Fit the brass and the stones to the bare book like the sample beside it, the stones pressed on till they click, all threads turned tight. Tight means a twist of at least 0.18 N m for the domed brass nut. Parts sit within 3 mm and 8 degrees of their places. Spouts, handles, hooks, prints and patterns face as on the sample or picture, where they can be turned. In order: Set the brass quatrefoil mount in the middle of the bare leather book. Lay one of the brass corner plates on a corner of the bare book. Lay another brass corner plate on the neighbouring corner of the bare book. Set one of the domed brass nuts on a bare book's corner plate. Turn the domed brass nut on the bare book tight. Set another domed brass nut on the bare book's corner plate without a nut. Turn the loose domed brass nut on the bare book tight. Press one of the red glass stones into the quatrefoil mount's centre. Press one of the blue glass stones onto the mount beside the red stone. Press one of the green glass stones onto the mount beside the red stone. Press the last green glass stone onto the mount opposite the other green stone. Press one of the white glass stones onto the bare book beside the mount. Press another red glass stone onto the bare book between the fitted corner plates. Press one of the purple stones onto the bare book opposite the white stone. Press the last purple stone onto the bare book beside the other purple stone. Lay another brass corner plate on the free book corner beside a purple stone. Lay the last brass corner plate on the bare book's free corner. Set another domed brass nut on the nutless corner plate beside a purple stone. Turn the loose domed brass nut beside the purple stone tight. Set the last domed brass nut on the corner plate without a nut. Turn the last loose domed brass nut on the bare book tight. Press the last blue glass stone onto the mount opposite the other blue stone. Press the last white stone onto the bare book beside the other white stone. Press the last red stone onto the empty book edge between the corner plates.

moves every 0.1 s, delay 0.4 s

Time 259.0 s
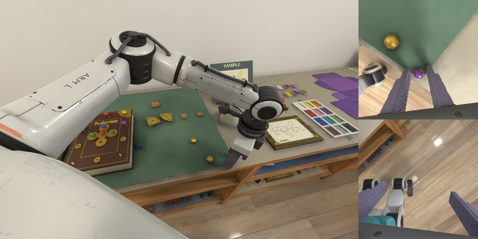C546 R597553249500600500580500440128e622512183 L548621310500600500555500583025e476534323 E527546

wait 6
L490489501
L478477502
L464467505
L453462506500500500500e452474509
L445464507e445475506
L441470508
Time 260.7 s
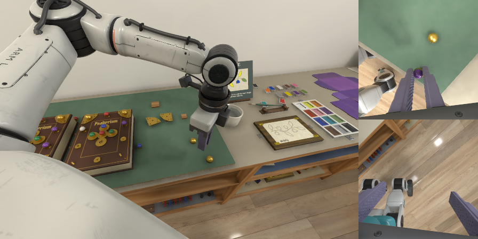C546 R597553249500600500580500440128e622512183 L513599314501600501555499583018e439521328 E527546

L432500509500499501500
L432500510
L434501509
L443502508
L455504506
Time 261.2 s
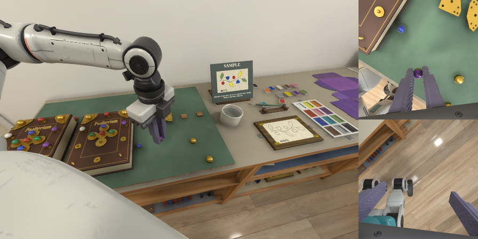C546 R597553249500600500580500440128e622512183 L476599319502600501555499584018e400528315 E527546

L473507504
L488509502
L496506501
hold
hold
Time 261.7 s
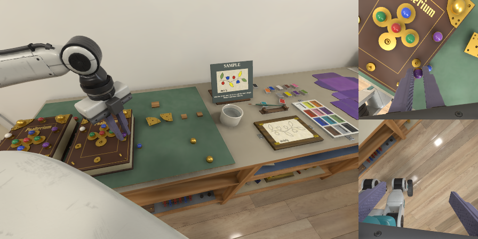C546 R597553249500600500580500440128e622512183 L451600322501600500554499584018e381538297 E527546

hold
L501501502
L501501503
L501502502
L500502500
L500503500
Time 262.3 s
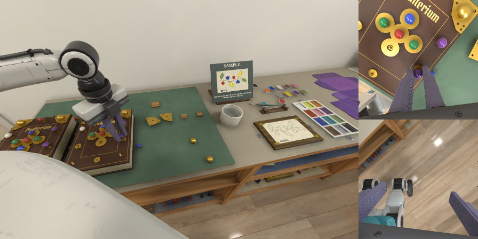C546 R597553249500600500580500440128e622512183 L449602323500600501554499584018e379540295 E527546

L500505500
L500505500
L500505500
hold
hold
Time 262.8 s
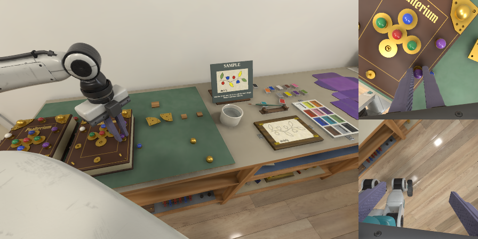C546 R597553249500600500580500440128e622512183 L449604323500600500554500584018e379540295 E527546

hold
L500505500
L500508500
L500509500
hold
L500503500
L500498500
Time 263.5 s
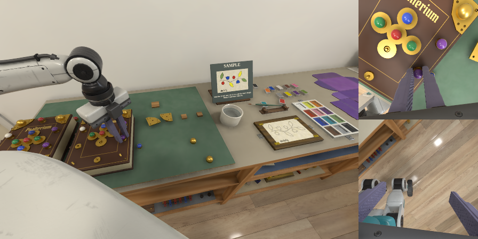C546 R597553249500600500580500440128e622512184 L449605324500600501554499584018e379540295 E527546

L500497500
hold
hold
hold
L500500500
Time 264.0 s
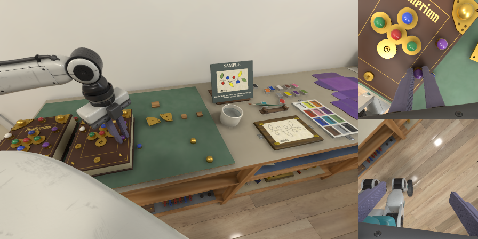C546 R597553249500600500580500440128e622512183 L449606323500600500554500584017e379540295 E527546

hold
hold
hold
L500500500500500500511
hold
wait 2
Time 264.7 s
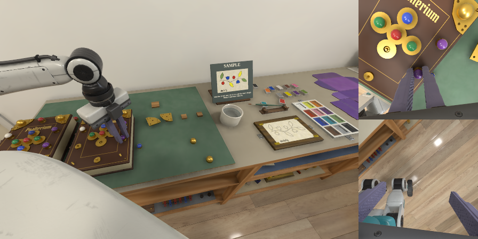C546 R597553249500600500580500440128e622512183 L449606323500600500554499584017e379540295 E527546

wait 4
L500489500
L500477500
L500473500
L500475500
L501485500
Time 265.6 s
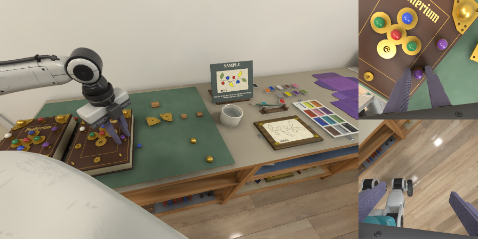C546 R597553249500600500580500440128e622512183 L449605323500600500554500584028e379540295 E527546

L501495500
hold
hold
B500500504
B500500516
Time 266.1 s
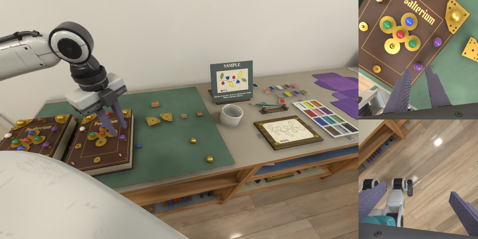C546 R597553249500600500580500440128e622512183 L449594323501600501554499584028e380538296 E527546

B500500532
R499500501 L498500500 B500500548
B500500559
B500500565
B500500566
B500500562
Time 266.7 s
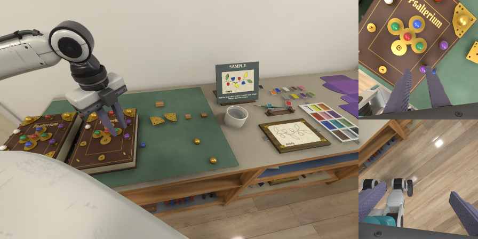C546 R597553249500600500580500440128e622512183 L449594323500600500554499584028e380538296 E527546

B500500554
B500500542
B500500526
L501500500 B500500510
R501500499
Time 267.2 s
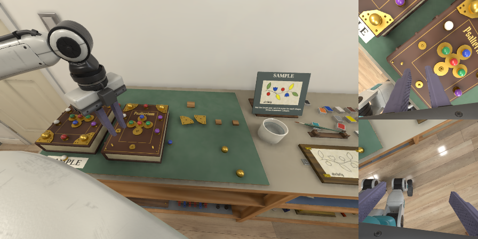C546 R596553249500600500580500440128e623512186 L449594323501600501554499584028e378538293 E527546

hold
hold
hold
L509500503500499500500
L521500507500498500538
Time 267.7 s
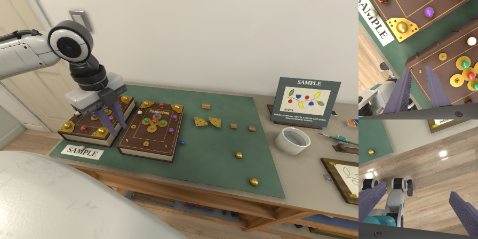C546 R597553249500600500580500440128e622512183 L449594323501600501554499584028e380538296 E527546

L537500513500496500500
L551500517500494500500
L559500519500493500500
L562500521500493499500e555482537
L562500521500493499500
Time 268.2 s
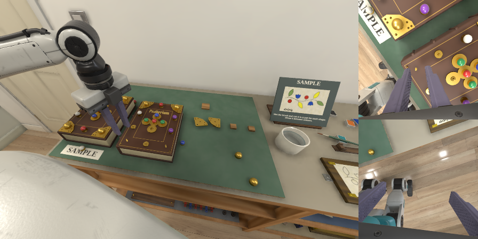C546 R597553249500600500580500440128e622512183 L455594326500600500552500585028e387534304 E527546

L562499521501493499500
L563499522501493499500
L563499522501493499500
L563499522501493499500
L562501521501493499500e563497503
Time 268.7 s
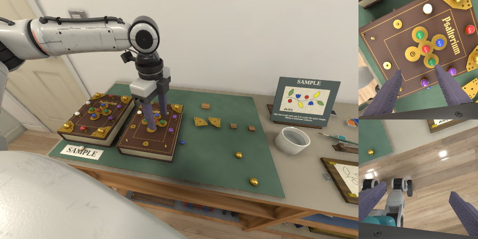C546 R597553249500600500580500440128e622512183 L488594336499600499541501591066e418525324 E527546

L562506521501493499500
L559514521501494499500
L550529518501495499500
L538540515501495499500
L521537510
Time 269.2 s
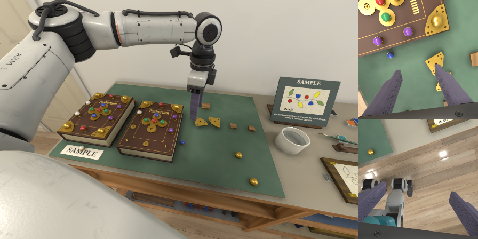C546 R597553249500600500580500440128e622512183 L522594348499600499528501596066e454525328 E527546

L508526505
L502513503
hold
L500500501501500500500
L499499501
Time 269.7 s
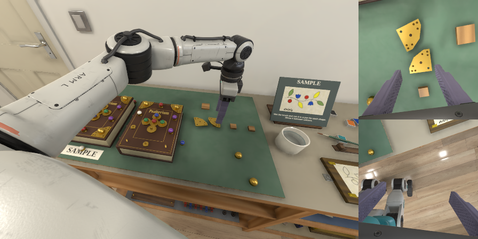C546 R597553249500600500580500440128e622512183 L543609354499600499520502598066e475536324 E527546

L499500501
L499504500
L500509499
L500512500
L501511500
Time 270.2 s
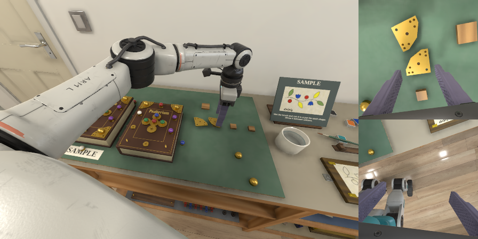C546 R597553249500600500580500440128e622512183 L543612355500600500520500598066e475538324 E527546

L500509500
L500506500
L500503500
hold
L500500500501500500460
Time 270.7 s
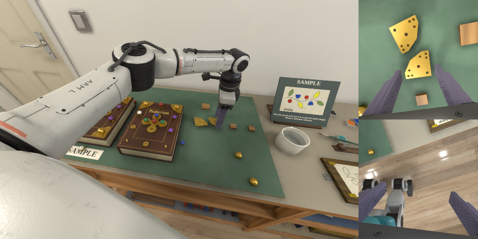C546 R597553249500600500580500440128e622512183 L543617355500600500520500598066e476540324 E527546

L500500500500500500460
L500500500500500500460
L500500500500500500460
L500500500500500500490e499495501
L500500500500500500490e499495499
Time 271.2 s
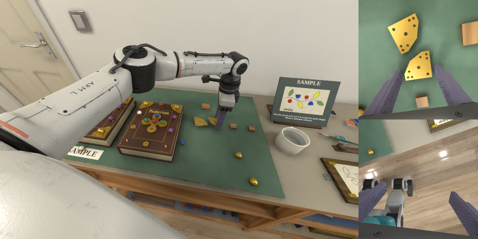C546 R597553249500600500580500440128e622512183 L543619355500600501520499598066e476541324 E527546

L500500500500500500490e500498500
hold
hold
hold
hold
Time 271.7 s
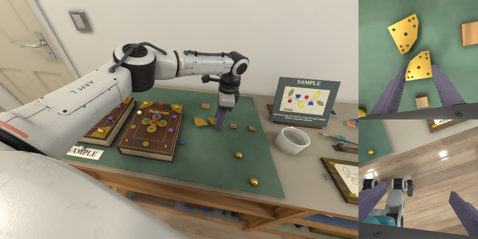C546 R597553249500600500580500440128e622511183 L543618355500600501520499598053e476540324 E527546

hold
hold
L497491498500502500500
L492481494500506500500
L482469486500514500500
L471462478500522500500
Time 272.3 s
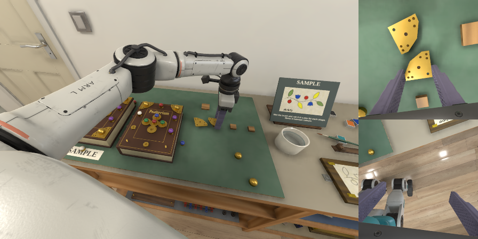C546 R597554249500600500580500440128e622512183 L543619355500600500520500598053e476541324 E527546

L463462473499528500500e451473508
L458468469499532501500
L455480466499535501500
L452490464499537501500
L450497463499539502500
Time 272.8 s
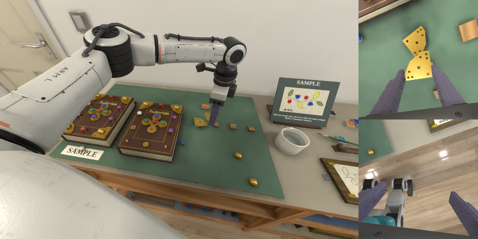C546 R597554249500600500580500440128e622512183 L534605348501600502545498589053e463533328 E527546

L450499463499539502500e453499494
L451500464499538501500
L453502465499537501500
L461506471499531501500
L471510478499523501500
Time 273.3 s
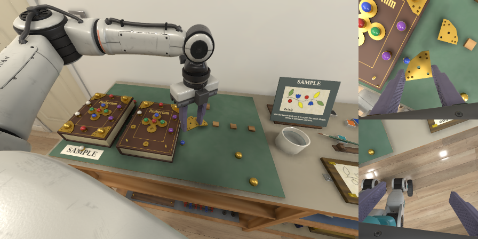C546 R597553249500600500580500440128e622512183 L506596327501600501594499534053e430526328 E527546

L483513487499513501500
L493514495500505501500
L499509499
hold
hold
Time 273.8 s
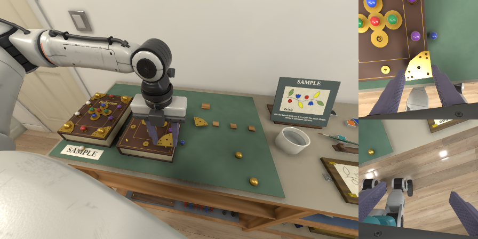C546 R597553249500600500580500440128e622512183 L488599313501600501599499486053e413529323 E527546

hold
L500500500500501500500
L501501500
L501503501500501500500
L500504501
L500505500
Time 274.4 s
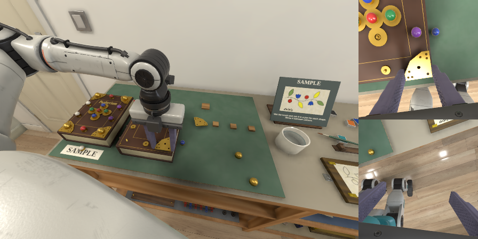C546 R597553249500600500580500440128e622512183 L487603313501600501599500483053e412531323 E527546

L500505499
L500505499
L500505500
L500504500
hold
